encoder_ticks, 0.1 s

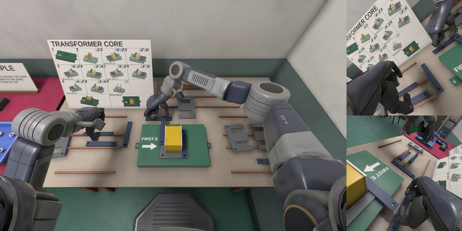R joints 5 74 -90 49 117 -70 -62, 483 71 30, -20 -4 -98, -20 98 0, 16, tips 17 25 106, 17 69 107, 6 43 74, -10 40 66, -22 39 60. L joints 90 40 -81 133 37 -92 21, 381 270 112, 0 -1 -100, -100 0 0, 28, tips 16 -17 106, 16 -77 107, 7 -44 74, -10 -40 66, -22 -39 60. Torso joints 523. Base. Head 0 55. Camera 105 1 593, 57 0 -82, 0 -100 0
2101,2891,1022,2606,3376,1249,1338,16,17,25,106,17,69,107,6,43,74,-10,40,66,-22,39,60,3074,2506,1125,3559,2470,1004,2286,28,16,-17,106,16,-77,107,7,-44,74,-10,-40,66,-22,-39,60,523,0,0,2048,2047,2675

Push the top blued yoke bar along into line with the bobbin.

2118,2885,1015,2646,3365,1265,1358,17,17,24,106,17,69,107,6,43,74,-10,40,66,-21,39,60,3073,2506,1125,3559,2470,1004,2286,28,16,-17,106,16,-77,107,7,-44,74,-10,-40,66,-21,-39,60,523,0,0,2048,2047,2675
